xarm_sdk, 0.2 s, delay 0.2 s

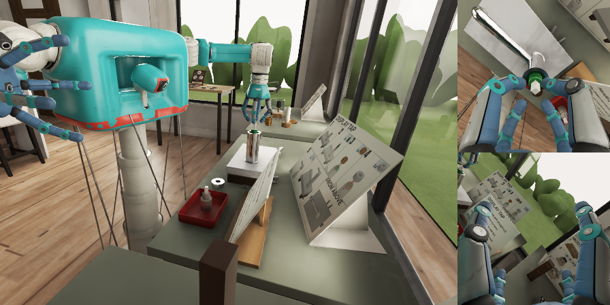R 355 -340 381, 70 71 -7, 71 -70 -4, 126, tips 0 -73 123, 72 0 123, 0 72 123, -72 0 123. L 400 237 239, -2 1 -100, 96 29 -2, 33, tips 0 23 123, 23 0 123, 0 -23 123, -24 0 123. Base. Camera 754 -510 439, -49 79 -38, 84 54 4
right.set_servo_cartesian([355.4, -340.2, 380.7, -153.0, -85.5, 18.3])
right.set_gripper_position(850)
right.move_thumb(0.0, -72.6, 123.2)
right.move_index(72.4, 0.0, 123.3)
right.move_middle(0.0, 72.4, 123.3)
right.move_ring(-72.4, 0.0, 123.3)
left.set_servo_cartesian([400.0, 237.1, 239.3, -179.0, -0.7, 106.8])
left.set_gripper_position(220)
left.move_thumb(0.0, 23.0, 123.0)
left.move_index(22.9, 0.0, 123.3)
left.move_middle(0.0, -23.1, 123.2)
left.move_ring(-23.7, 0.0, 123.1)
base.move(0.0, 0.0, 0.0)

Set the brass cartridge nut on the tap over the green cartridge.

right.set_servo_cartesian([355.0, -340.0, 380.9, -153.2, -85.5, 18.6])
left.set_servo_cartesian([378.7, 312.9, 249.6, -193.1, 2.5, 108.8])
left.set_gripper_position(341)
left.move_thumb(0.0, 32.3, 123.2)
left.move_index(31.3, 0.0, 123.4)
left.move_middle(0.0, -31.4, 123.2)
left.move_ring(-31.5, 0.0, 123.1)
base.move(-0.2, 0.0, 0.0)
